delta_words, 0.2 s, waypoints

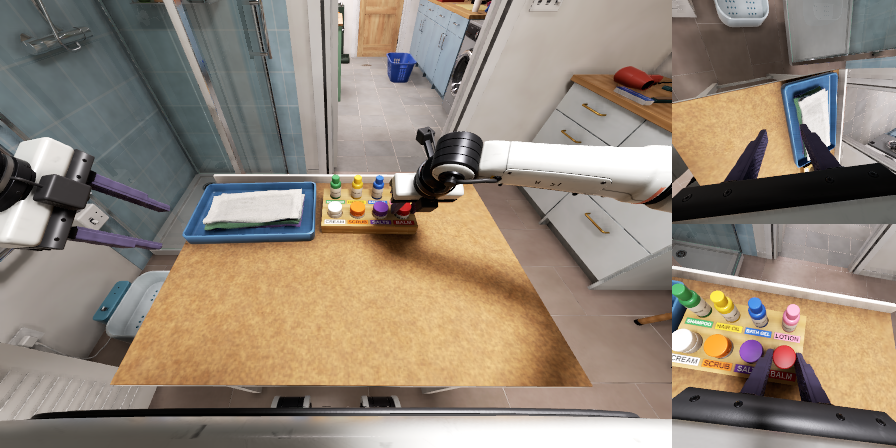R 176 421 408, -1 89 46, 100 0 1, 39. L -328 313 259, 21 89 40, -1 -40 91, 60. Base. Head 0 50. Camera 478, 0 77 64, 100 0 0

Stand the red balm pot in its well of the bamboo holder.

R down 5 close 1 L right 0 B500500500
